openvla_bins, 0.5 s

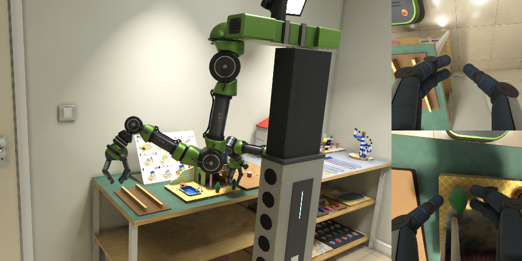R 217 295 1851, -9 98 16, -72 5 -69, 38, tips 0 -28 146, 12 27 147, -12 27 146. L -327 202 1358, -5 98 19, -91 3 -41, 18, tips 0 18 146, 12 -17 147, -12 -17 147. Base. Camera 680, 5 -98 -19

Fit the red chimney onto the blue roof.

164 90 147 128 135 129 77 128 128 128 128 128 128 128 128 128 128 128 128 128 128 128 37 128 128 128 128 128 128 128 128 128 128 128 128
